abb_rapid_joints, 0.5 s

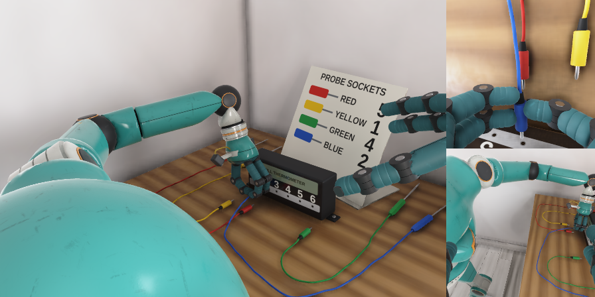R joints 81 48 3 122 124 -87 72, 332 -59 354, -24 87 -42, 94 32 13, 126, tips 0 -75 146, 12 74 147, -12 74 147. L joints 55 79 -21 88 98 -87 -69, 518 385 24, 4 -35 -94, -6 94 -35, 4, tips 0 11 128, 12 -9 130, -12 -10 130. Torso joints 387. Camera -27 -306 545, 51 76 -41, 81 -58 -6
T_ROB_R: MoveAbsJ [81.0,47.5,3.4,122.1,123.9,-87.3,72.1], vmax, fine, tool0;
T_ROB_R: g_MoveTo 126.1;
T_ROB_R: Set_thumb [0.0,-74.9,145.6];
T_ROB_R: Set_index [11.5,73.6,146.7];
T_ROB_R: Set_middle [-11.5,73.6,146.7];
T_ROB_L: MoveAbsJ [55.0,78.7,-21.4,87.7,98.3,-86.9,-68.5], vmax, fine, tool0;
T_ROB_L: g_MoveTo 3.8;
T_ROB_L: Set_thumb [0.0,11.2,127.9];
T_ROB_L: Set_index [11.5,-9.2,129.6];
T_ROB_L: Set_middle [-11.5,-10.2,129.9];
Set_torso [387.1];

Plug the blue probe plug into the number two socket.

T_ROB_L: MoveAbsJ [55.7,78.3,-21.8,87.0,97.4,-87.0,-68.7], vmax, fine, tool0;
T_ROB_L: g_MoveTo 0.0;
T_ROB_L: Set_thumb [0.0,0.2,120.7];
T_ROB_L: Set_index [11.5,-0.3,124.3];
T_ROB_L: Set_middle [-11.5,0.4,124.3];
